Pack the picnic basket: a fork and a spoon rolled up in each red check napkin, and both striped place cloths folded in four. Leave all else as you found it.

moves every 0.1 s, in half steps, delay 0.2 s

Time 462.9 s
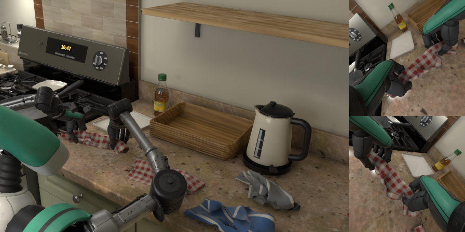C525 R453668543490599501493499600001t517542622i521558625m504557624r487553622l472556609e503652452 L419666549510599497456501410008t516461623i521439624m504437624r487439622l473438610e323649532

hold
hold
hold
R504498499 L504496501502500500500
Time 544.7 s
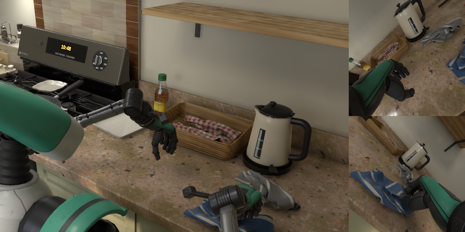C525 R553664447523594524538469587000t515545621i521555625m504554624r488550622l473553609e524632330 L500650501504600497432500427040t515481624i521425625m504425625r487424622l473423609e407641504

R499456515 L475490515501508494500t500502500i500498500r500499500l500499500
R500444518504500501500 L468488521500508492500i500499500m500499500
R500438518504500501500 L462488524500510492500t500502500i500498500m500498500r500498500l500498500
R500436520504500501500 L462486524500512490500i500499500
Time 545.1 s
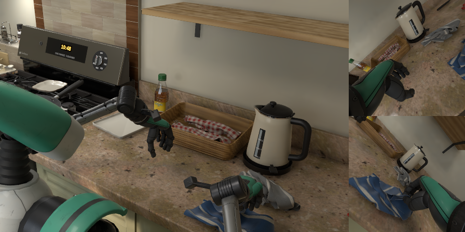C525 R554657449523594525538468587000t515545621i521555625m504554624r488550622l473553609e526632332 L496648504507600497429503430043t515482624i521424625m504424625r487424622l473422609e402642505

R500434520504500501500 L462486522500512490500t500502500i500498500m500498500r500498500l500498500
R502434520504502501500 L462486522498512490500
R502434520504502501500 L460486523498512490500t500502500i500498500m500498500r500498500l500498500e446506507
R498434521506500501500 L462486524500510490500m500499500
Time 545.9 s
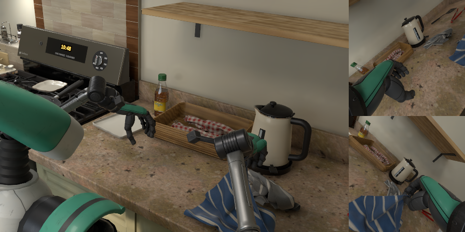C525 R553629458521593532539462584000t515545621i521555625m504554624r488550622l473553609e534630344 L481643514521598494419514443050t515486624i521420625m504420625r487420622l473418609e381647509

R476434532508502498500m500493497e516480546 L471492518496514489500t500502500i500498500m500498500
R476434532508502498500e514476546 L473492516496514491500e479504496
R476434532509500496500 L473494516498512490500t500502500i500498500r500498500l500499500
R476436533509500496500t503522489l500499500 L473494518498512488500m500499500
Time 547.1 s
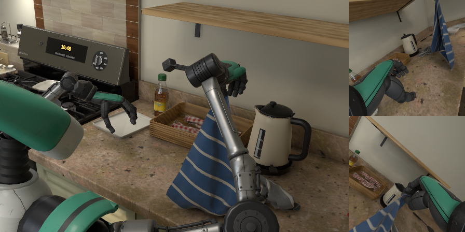C525 R539587480525585546539447575000t516546621i524554625m504553624r488549622l472551609e540615377 L464638525539590479411530465059t515490624i521416625m504416625r487416622l473413609e361655506

R463450530509500496500t503522489e487470535 L489498504497506495500
R463452530509500494500e483464534 L491500506497506496500
R463452530509500494500m501493497 L491500506497506495500
R461452530511500496500i496483493l500499500 L491500506497506495500
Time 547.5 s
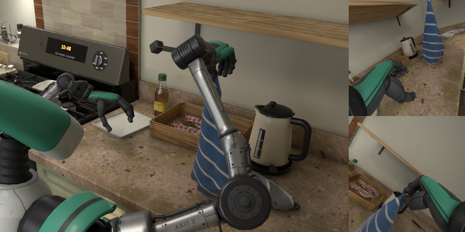C525 R531576487527581551538442572000t516547621i524554625m504553625r488549622l472551609e538609386 L462638526542587475411534469060t515491624i521416625m504416625r487416622l473413609e359657505

R461454530509500496500r500499500 L491500506497504495500
R467456527509500494500m500492496 L493500504497504496500
R472464524507500496500 L493500504497504496500
R481474516506500499500t503523488i498483492
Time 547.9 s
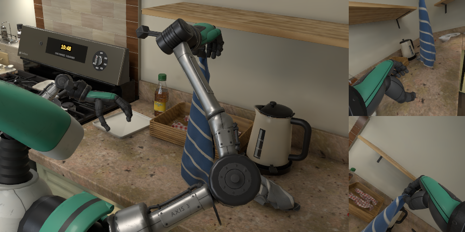C525 R523566494530577556536436568000t515546622i522554626m504552625r488548622l472550609e534602394 L460638528544585472411536471060t515491624i521416625m504416625r487416622l473413609e358658504

R487484509504500499500 L498500500498502498500
R495490503t503523488
Ri493485493
hold
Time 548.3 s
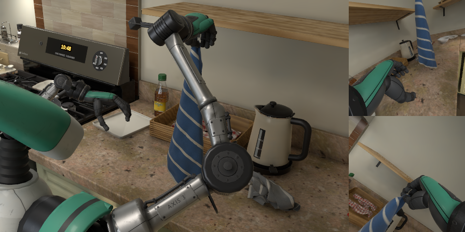C525 R520561497531575559535433566000t516548621i527552625m503552625r488548622l472550609e531599398 L459638528545584469411537473060t515491624i521416625m504416625r487416622l473413609e358659504

hold
Ri500484493
hold
hold
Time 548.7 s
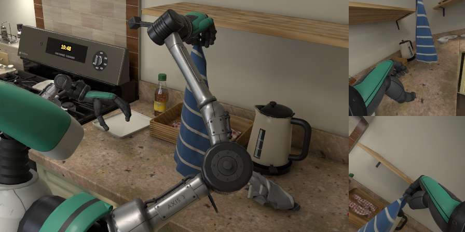C525 R520561497531574559535433566000t513549621i518554625m503553625r488548622l472550609e531598399 L459638528545584469411537473060t515491624i521416625m504416625r487416622l473413609e358659504

hold
hold
Ri502482492
hold
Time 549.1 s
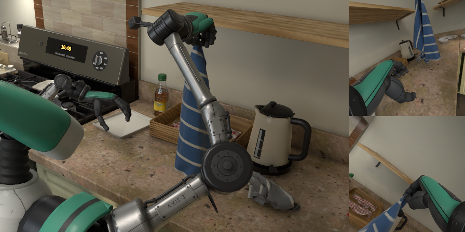C525 R520561497531574559535433565000t512549621i518555626m503553625r488548622l472550609e531598399 L459638528545584469411537473060t515491624i521416625m504416625r487416622l473413609e358659504

hold
hold
hold
hold
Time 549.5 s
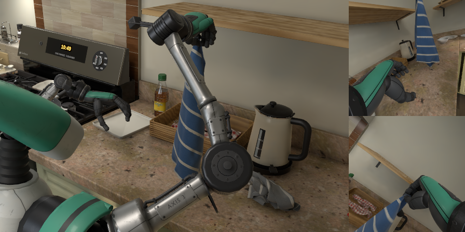C525 R520561497531574559535433566000t512549621i518555626m503553625r488548622l472550609e531598399 L459638528545584469411537473060t515491624i521416625m504416625r487416622l473413609e358659504

hold
hold
hold
hold
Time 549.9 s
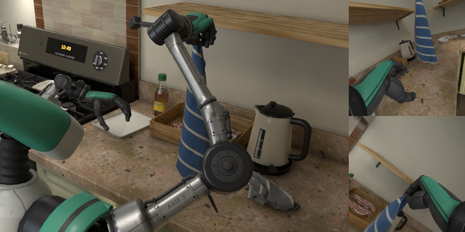C525 R520561497531574559535433566000t512549621i518555626m503553625r488548622l472550609e531598399 L459638528545584469411537473060t515491624i521416625m504416625r487416622l473413609e358659504

hold
hold
hold
hold
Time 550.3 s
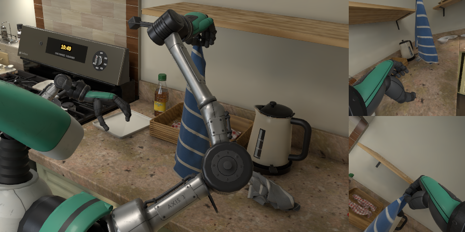C525 R520561497531574559535433566000t512549621i518555626m503553625r488548622l472550609e531598399 L459638528545584469411537473060t515491624i521416625m504416625r487416622l473413609e358659504

hold
hold
hold
hold
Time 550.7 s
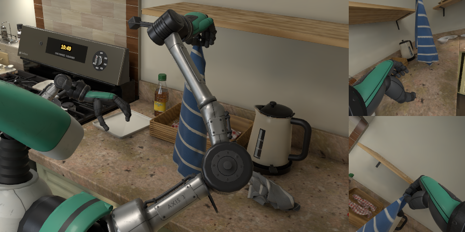C525 R520561497531574559535433566000t512549621i518555626m503553625r488548622l472550609e531598399 L459638528545584469411537473060t515491624i521416625m504416625r487416622l473413609e358659504

hold
hold
hold
hold
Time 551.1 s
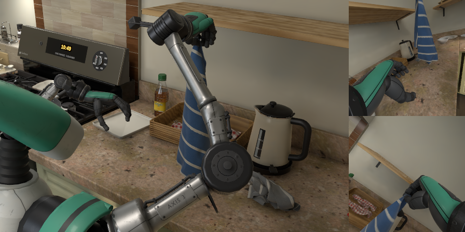C525 R520561497531574559535433566000t512549621i518555626m503553625r488548622l472550609e531598399 L459638528545584469411537473060t515491624i521416625m504416625r487416622l473413609e358659504

hold
hold
hold
hold
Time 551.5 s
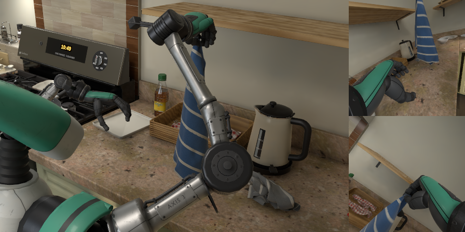C525 R520561497531574559535433566000t512549621i518555626m503553625r488548622l472550609e531598399 L459638528545584469411537473060t515491624i521416625m504416625r487416622l473413609e358659504

hold
hold
hold
hold
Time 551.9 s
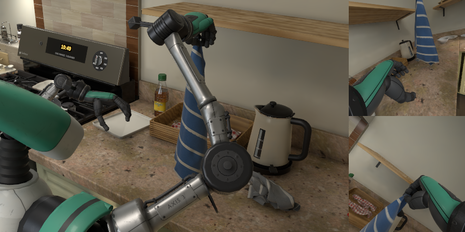C525 R520561497531574559535433566000t512549621i518555626m503553625r488548622l472550609e531598399 L459638528545584469411537473060t515491624i521416625m504416625r487416622l473413609e358659504

hold
hold
hold
hold
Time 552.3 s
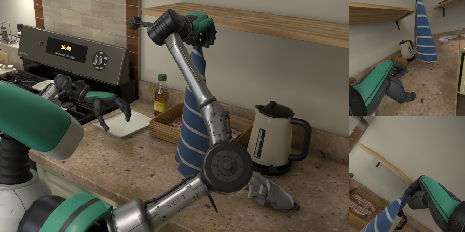C525 R520561497531574559535433566000t512549621i518555626m503553625r488548622l472550609e531598399 L459638528545584469411537473060t515491624i521416625m504416625r487416622l473413609e358659504

hold
hold
hold
hold
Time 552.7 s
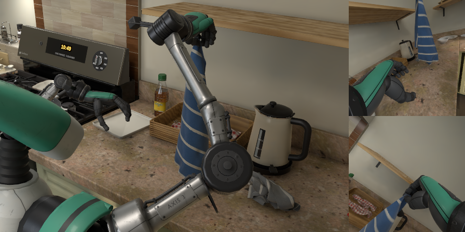C525 R520561497531574559535433566000t512549621i518555626m503553625r488548622l472550609e531598399 L459638528545584469411537473060t515491624i521416625m504416625r487416622l473413609e358659504

hold
hold
hold
hold
